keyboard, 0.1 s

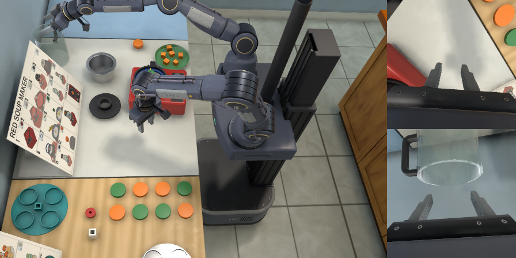R -500 1114 1193, -82 58 2, -2 0 -100, 76. L -68 1155 762, 0 100 0, -66 0 -75, 38. Base. Camera 2168, 7 83 55, 100 -9 0

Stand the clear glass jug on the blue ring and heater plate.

R> f8
